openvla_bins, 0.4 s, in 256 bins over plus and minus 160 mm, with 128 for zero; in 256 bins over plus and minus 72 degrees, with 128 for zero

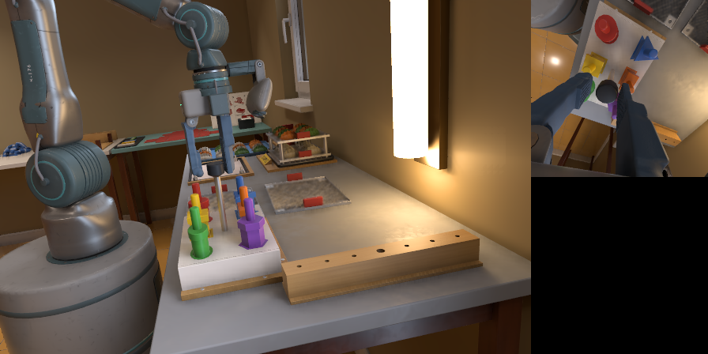R -76 -20 707, 13 96 25, 94 -20 28, 43. Base. Camera 336, -11 -96 -26

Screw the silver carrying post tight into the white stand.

119 126 136 118 45 105 122 128 128 128
